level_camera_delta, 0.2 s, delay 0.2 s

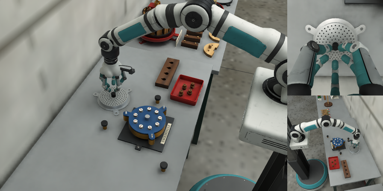R -131 924 1021, 0 100 0, -96 0 -29, 33, tips 0 -25 146, 24 -8 147, 14 20 147, -14 20 147, -24 -8 147. Base. Camera 1010, 1 69 72, 100 -2 0

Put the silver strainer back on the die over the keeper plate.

R499531499500499500499t500501500i499500500m499499500r501499500l501500500
